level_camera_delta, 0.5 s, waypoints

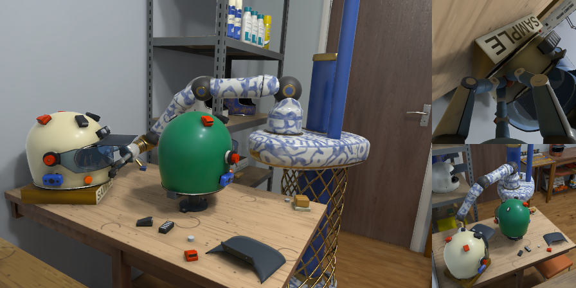R -410 348 1134, -57 30 -77, 6 -92 -40, 8, tips 0 -4 138, 16 3 144, -16 3 144. Base. Camera 429, 1 21 98, 100 -5 0

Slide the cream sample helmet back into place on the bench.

R514504525501501499492t500492506i492502499m508502499 B500500499
